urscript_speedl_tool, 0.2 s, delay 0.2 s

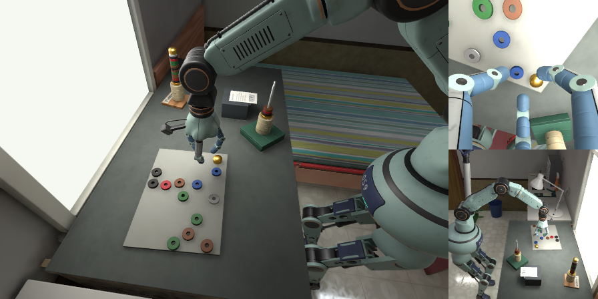R -37 463 409, 1 100 1, 15 -1 99, 41, tips 0 -29 147, 24 14 146, -25 14 147. Base. Camera 573, 4 74 67, 100 -5 0

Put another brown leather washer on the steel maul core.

speedl(in_tool([0.104, -0.103, 0.095, 0.04, -0.01, 0.16]), a=5)
rq_move(181)
set_thumb([0.000, 0.000, 0.000])
set_index([0.000, 0.000, 0.000])
set_middle([0.000, 0.000, 0.000])
set_base([0.000, 0.000, 0.00])
